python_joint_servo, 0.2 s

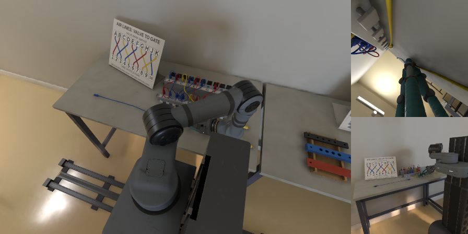R joints 78 62 80 100 28 80 -113, 113 -409 20, 91 -17 -38, -37 7 -93, 17. Torso joints 833. Base. Camera -37 100 796, 19 -54 -82, -95 -32 0
arm.servo_j([1.363, 1.090, 1.399, 1.752, 0.481, 1.390, -1.970])
arm.gripper.move(0.017)
torso.move(0.833)
base.move(0.000, 0.000, 0.000)

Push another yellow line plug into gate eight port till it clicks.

arm.servo_j([1.356, 1.099, 1.359, 1.784, 0.472, 1.393, -1.963])
arm.gripper.move(0.000)
